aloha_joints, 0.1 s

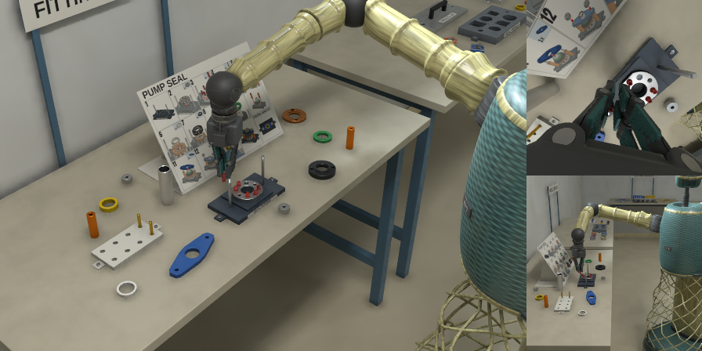R joints 108 52 67 104 99 79 -27, 744 -286 101, 1 0 -100, -97 25 -1, 9. Torso joints 621. Base. Camera 632 1157 1112, 1 -81 -58, -100 -1 0
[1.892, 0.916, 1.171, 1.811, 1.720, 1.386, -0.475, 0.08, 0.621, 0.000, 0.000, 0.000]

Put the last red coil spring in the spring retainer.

[1.909, 0.993, 1.150, 1.888, 1.700, 1.395, -0.505, 0.06, 0.621, 0.000, 0.000, 0.000]
